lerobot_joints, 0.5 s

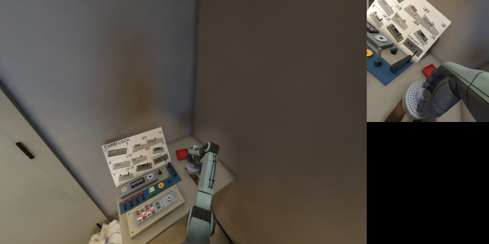R joints 23 32 82 29 -90 -48, 702 -140 969, 0 0 -100, 85 53 -1, 37, tips 20 28 149, 30 85 150, 8 83 150, -13 50 71. Torso joints 710. Base. Camera 118 -9 1711, 84 -8 -54, -10 -100 0
{"j1.pos": 22.6, "j2.pos": 31.6, "j3.pos": 81.9, "j4.pos": 29.0, "j5.pos": -90.0, "j6.pos": -48.2, "grip.pos": 32, "thumb_x.pos": 20.3, "thumb_y.pos": 27.8, "thumb_z.pos": 148.8, "index_x.pos": 30.2, "index_y.pos": 84.5, "index_z.pos": 149.9, "middle_x.pos": 8.0, "middle_y.pos": 83.0, "middle_z.pos": 149.7, "ring_x.pos": -13.4, "ring_y.pos": 49.6, "ring_z.pos": 71.0, "t1.pos": 709.9, "forward.pos": 0.0, "left.pos": 0.0, "turn_left.pos": 0.0}

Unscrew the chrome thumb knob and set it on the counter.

{"j1.pos": 15.0, "j2.pos": 23.9, "j3.pos": 94.6, "j4.pos": 2.3, "j5.pos": -81.9, "j6.pos": -3.7, "grip.pos": 33, "thumb_x.pos": 19.6, "thumb_y.pos": 27.1, "thumb_z.pos": 148.8, "index_x.pos": 30.7, "index_y.pos": 84.1, "index_z.pos": 149.8, "middle_x.pos": 8.0, "middle_y.pos": 83.8, "middle_z.pos": 149.7, "ring_x.pos": -13.4, "ring_y.pos": 48.7, "ring_z.pos": 79.5, "t1.pos": 710.0, "forward.pos": 0.0, "left.pos": 0.0, "turn_left.pos": 0.0}
